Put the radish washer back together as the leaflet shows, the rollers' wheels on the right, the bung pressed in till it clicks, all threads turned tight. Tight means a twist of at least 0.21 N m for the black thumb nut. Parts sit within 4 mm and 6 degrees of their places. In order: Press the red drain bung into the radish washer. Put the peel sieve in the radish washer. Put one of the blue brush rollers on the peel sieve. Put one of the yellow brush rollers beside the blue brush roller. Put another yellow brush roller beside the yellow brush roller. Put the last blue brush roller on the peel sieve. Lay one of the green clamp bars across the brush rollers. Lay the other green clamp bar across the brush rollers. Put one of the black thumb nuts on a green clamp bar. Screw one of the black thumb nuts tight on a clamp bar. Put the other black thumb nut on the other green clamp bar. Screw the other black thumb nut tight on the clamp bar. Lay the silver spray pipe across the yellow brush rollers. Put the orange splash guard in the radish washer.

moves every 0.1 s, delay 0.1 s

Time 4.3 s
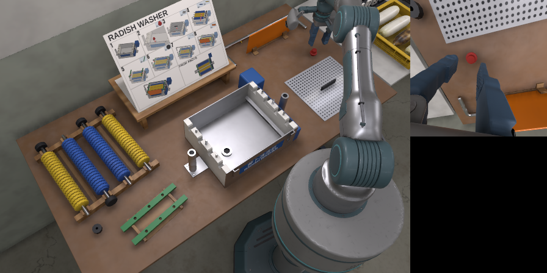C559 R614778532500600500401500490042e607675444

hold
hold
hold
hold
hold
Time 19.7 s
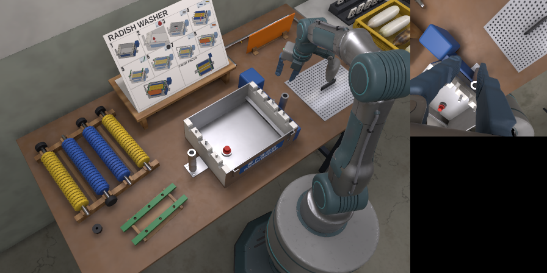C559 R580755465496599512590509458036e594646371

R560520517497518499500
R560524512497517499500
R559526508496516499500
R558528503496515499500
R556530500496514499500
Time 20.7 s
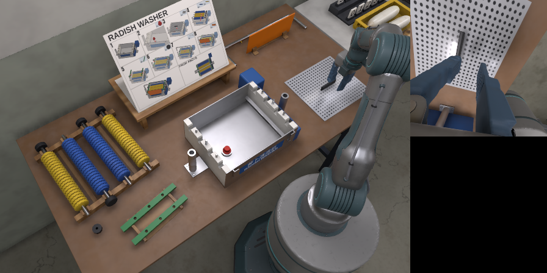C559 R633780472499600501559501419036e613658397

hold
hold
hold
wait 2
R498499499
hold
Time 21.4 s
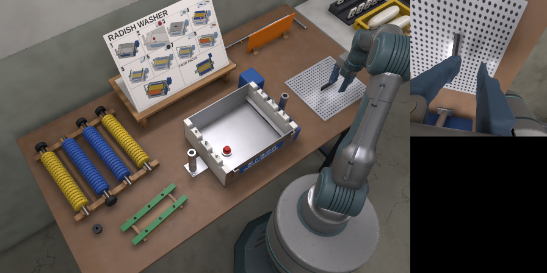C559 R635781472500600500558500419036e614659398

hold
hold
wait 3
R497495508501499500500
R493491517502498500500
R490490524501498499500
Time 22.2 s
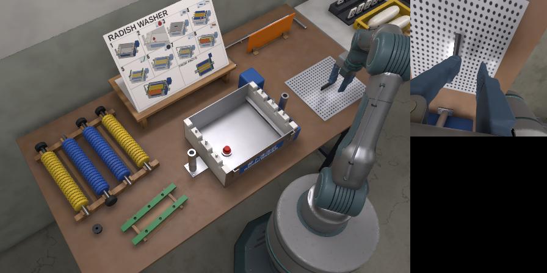C559 R634780473500600500558501419036e614659399

R489493525
R491499519500501500500
R496504510499503501500
R498503503
R499501500500501500500
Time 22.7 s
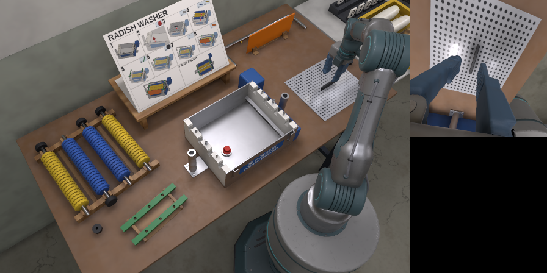C559 R629779484500600500558500419036e612663405

hold
hold
R499509499
R498520500501500500500
R498525500
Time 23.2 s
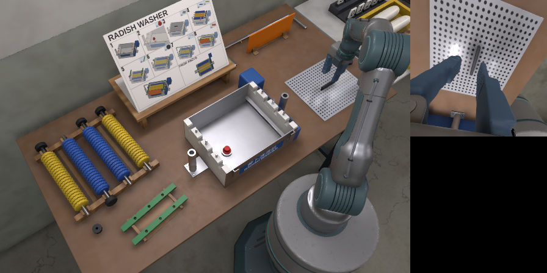C559 R629781484500600500557500418036e612664406

R498522500
R498517500
R498512501
R499506501
R499501500
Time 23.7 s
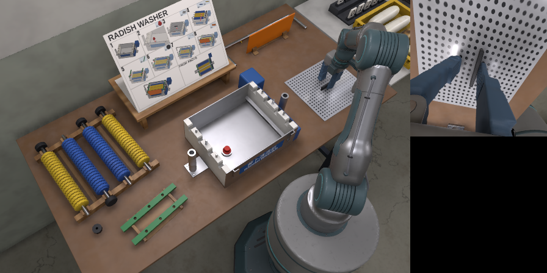C559 R628792485500600500557500418036e613668411

hold
hold
R500499499500500500464
hold
hold
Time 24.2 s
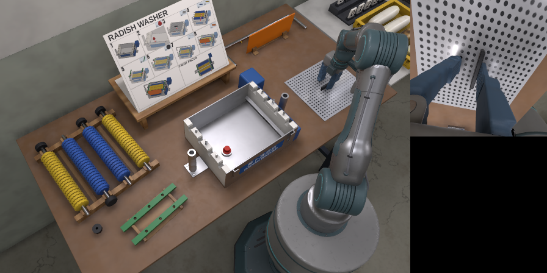C559 R628793485500600500557500418035e613668412

hold
hold
hold
R500496499
R500489499
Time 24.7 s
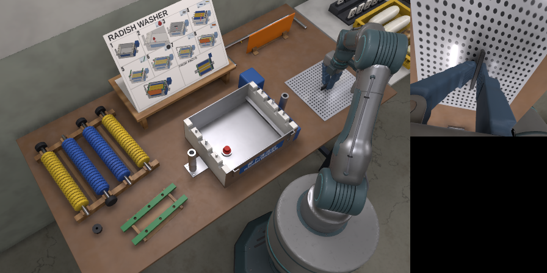C559 R628793485500600500558500418007e613669412

R499478498
R495466496
R490458493500501500500
R482452488500502500500
R474449482499503500500
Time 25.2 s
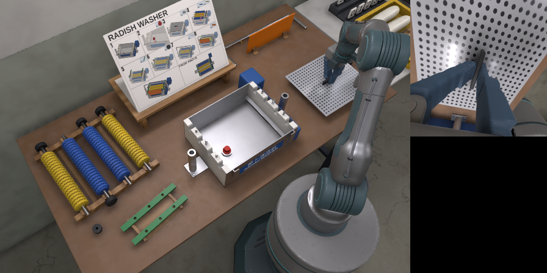C559 R626781484500600500557500418007e611663405

R467450477499503500500
R464454473499503500500
R462459470499503500500
R459464468499504499500
R456469467500504499500
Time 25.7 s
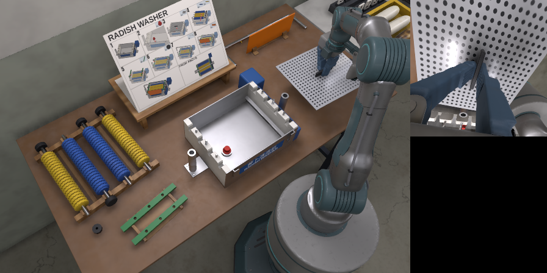C559 R610757472501600500552499415007e602651386

R454473466500503499500
R452479466501502499500
R448485468501501499500
R446491470501500499500
R445496471501499500500
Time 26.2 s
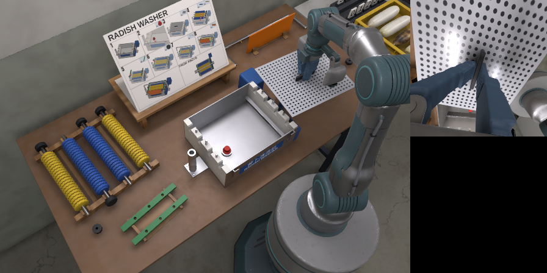C559 R585745454504600501547499412007e596645366

R444500471501497501500
R444503470501496502500
R445505469500496502500
R447507466499496503500
R449508464499495503500
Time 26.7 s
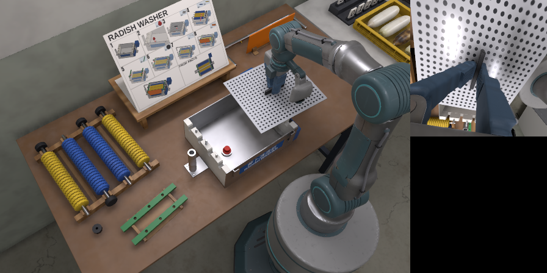C559 R556745438504600504551501414007e593643357

R453508463499495503500
R461508465498496503500
R470509469498497502500
R479509478498497502500
R487507486
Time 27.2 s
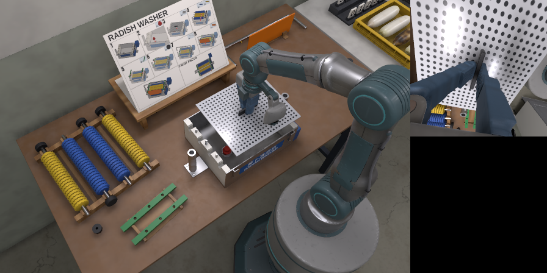C559 R534750420501600502557501418007e590643355

R495504493
hold
hold
hold
hold
hold
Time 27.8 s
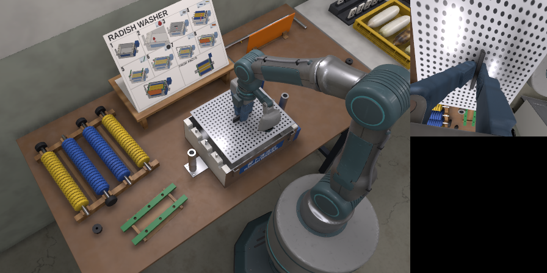C559 R531753416500600501558501419007e589643355

R502498500
hold
hold
hold
R499506499
R499514499499499500500
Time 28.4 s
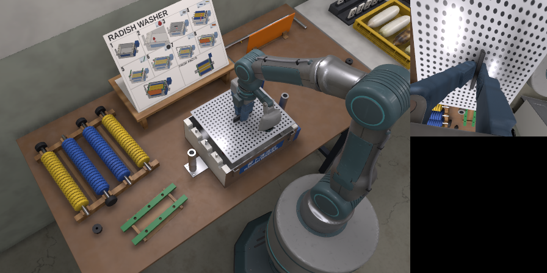C559 R531753416499600501558501419007e589643355

R499517499
R499516500
R500515499
R501514499
R501515500
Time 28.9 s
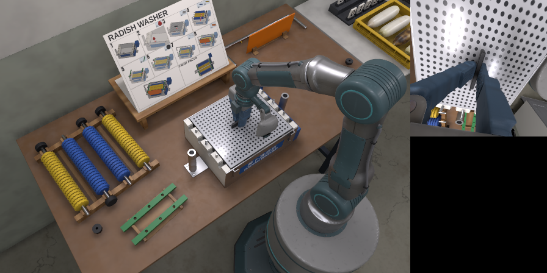C559 R530763416500600500559500419007e585644359

R501519499
R501523499
R500523499
R501519499
R501514500
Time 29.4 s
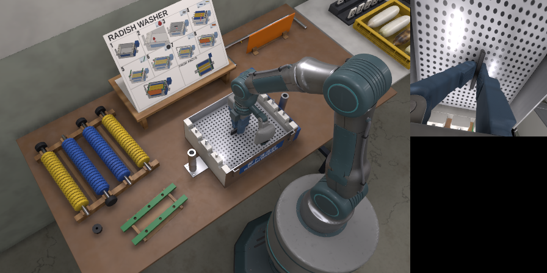C559 R530775416500600500559500419007e580646365

R501511500
R501509499
R501505499
hold
hold
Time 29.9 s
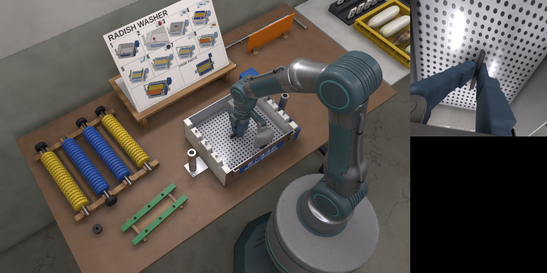C559 R530780416500600499559499419007e577648368

R501498499500500500500
hold
hold
hold
R501499500500500500521
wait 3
R501499499
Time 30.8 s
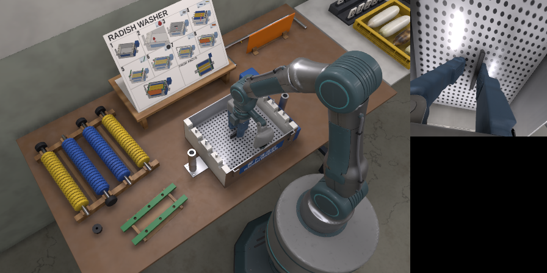C559 R530780416500600499559499419028e577648368

R502500497
R502496496
R502488497
R501480499
R501475500
R497472501501502500500
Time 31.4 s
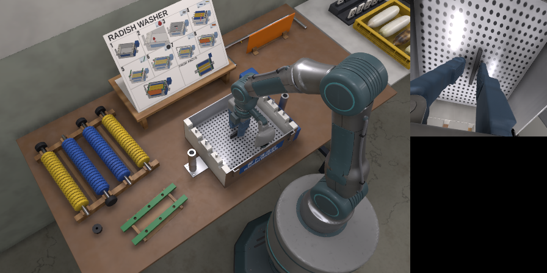C559 R531776415500600499559499419028e579646366

R487470502501508500500
R473470504500515500540
R458472506500522501500
R449475507500528502500
R444478505500531502500
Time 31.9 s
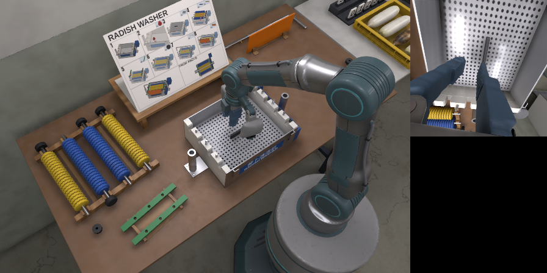C559 R520761417500600500541500409028e580646363

R443483504500532501500
R441489503500533501500
R441495503500534502500
R441503503500535502500
R443512504500535501500
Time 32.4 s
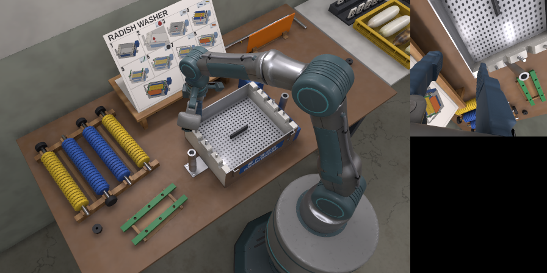C559 R488753419499600501482500402068e562652370

R447522504500534501500
R454528504500530501500
R465529503500524501500
R476527503500517501500
R487521501500510501500
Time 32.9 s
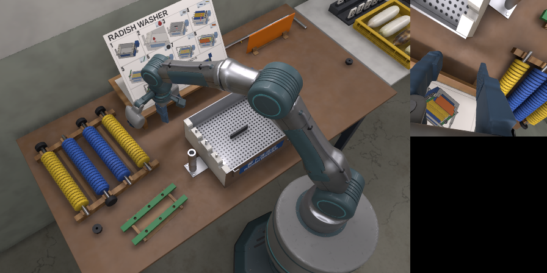C559 R462765421500600500431500428068e540667377

R494513500500505501500
R498505500
hold
hold
hold
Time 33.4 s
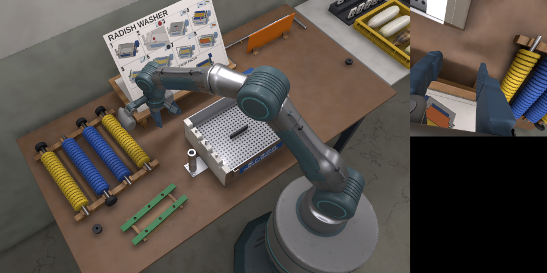C559 R457772421500600500424500435068e536672379

hold
hold
R502498500
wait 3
B500502500
B498508500
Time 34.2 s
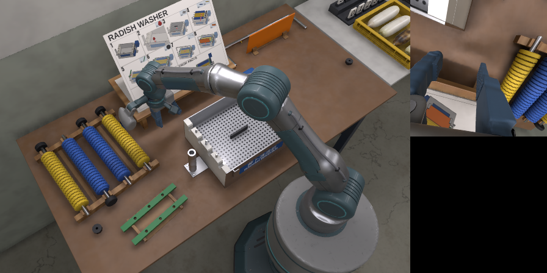C559 R458772421500600500424500435068e536671379

B494519500
B490531500
B488541500
B486549499
B483556499
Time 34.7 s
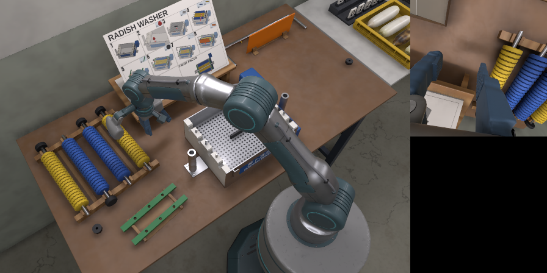C559 R447772410499600500424500435068e527671370

B481561500
B481563500
B481564500
B482562499
B483558499
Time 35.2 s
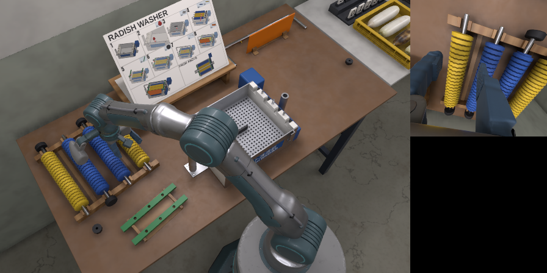C559 R422772387500600500424500435068e503672347

B484551500
B487544500
B490534500
B493524500
B496512500
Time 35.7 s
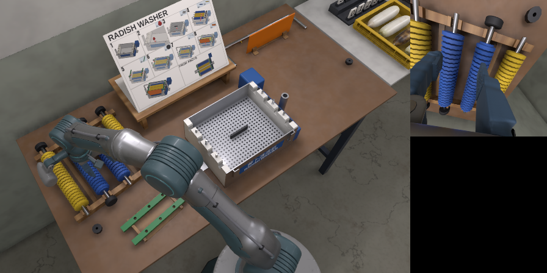C559 R404772370500600500424500435068e484671329

hold
hold
hold
hold
R493494503
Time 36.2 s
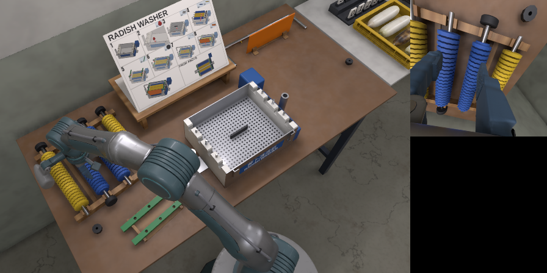C559 R403772369500600500424500435068e481671327

R486489509
R477487514501500500500
R473487516
R473496515
R477506513
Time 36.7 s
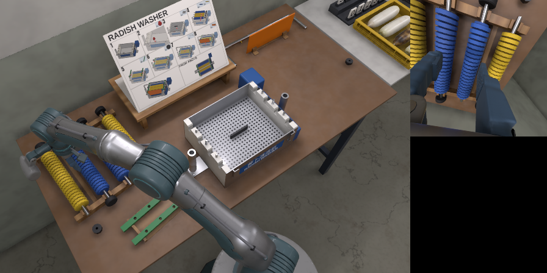C559 R392767375500600501424501435068e475679330

R484512509
R492510505
R498505501500500501500
hold
hold
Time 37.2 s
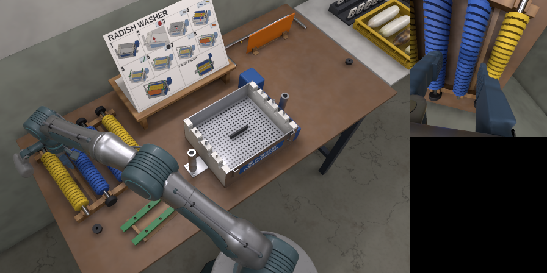C559 R385772378500600501424500435068e468689333

R501498500
hold
hold
R502507499499500500500
R502515498
R503521498
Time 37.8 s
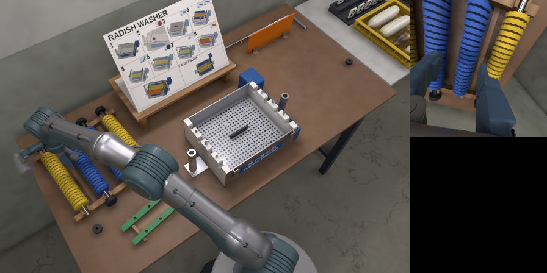C559 R385773378500600500424500435068e468690334

R502521499500500500500
R503520499
R503517500
R503512501
R503508501
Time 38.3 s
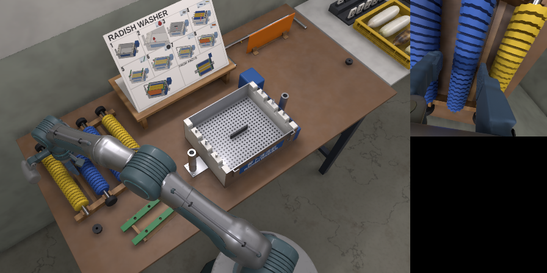C559 R386785378500600500424500435068e467693335

R503503501
hold
R501498500
hold
hold
hold
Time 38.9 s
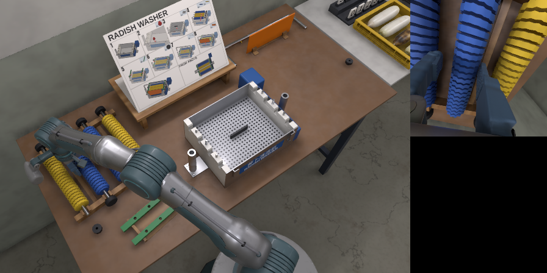C559 R387787379500600500424500435068e467693335

R501498499500500500460
R501498499500500500460
R501499499500500500460
R501499499500500500460
R501499499500500500490
R501499499500500500490
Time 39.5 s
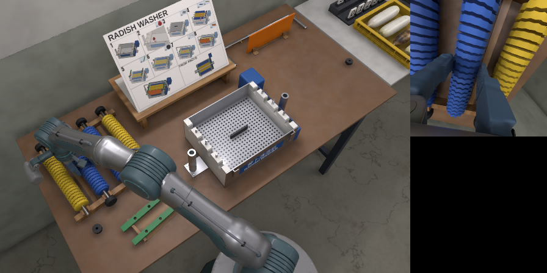C559 R387787379500600500424500435050e466693335

R501494499500500500490
R502485499
R502474500500499501500
R504467501500498501500
R513464507501492500500
